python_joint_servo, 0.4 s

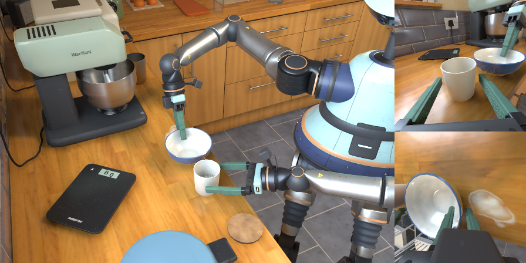R joints 77 131 -85 109 -64 75 -157, 192 -536 44, 26 24 -94, -70 -62 -35, 24. L joints 71 -18 -101 72 -3 -10 -101, 343 -377 49, 12 -97 -21, -99 -13 0, 80. Torso joints 337. Camera 998 -173 758, -73 -28 -62, -36 93 0
right.servo_j([1.347, 2.283, -1.478, 1.905, -1.123, 1.307, -2.745])
right.gripper.move(0.024)
left.servo_j([1.233, -0.307, -1.765, 1.253, -0.061, -0.173, -1.756])
left.gripper.move(0.080)
torso.move(0.337)

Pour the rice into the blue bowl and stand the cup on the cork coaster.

right.servo_j([1.347, 2.277, -1.497, 1.913, -1.131, 1.284, -2.740])
right.gripper.move(0.000)
left.servo_j([1.207, -0.400, -1.767, 1.104, -0.072, -0.121, -1.754])
